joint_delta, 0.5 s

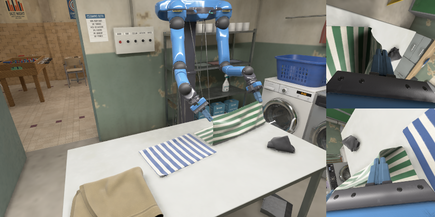R joints 22 31 55 42 -66 166, 699 -326 990, 56 42 -71, -13 -80 -58, 2. L joints -12 11 90 -8 -63 -71, 635 130 998, 62 0 -79, 78 11 62, 2. Torso joints 835. Base. Camera 1490 -947 1476, -85 36 -39, 40 92 -3

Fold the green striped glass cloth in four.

R524457545519467498498 L482444537481524524498 B500500500
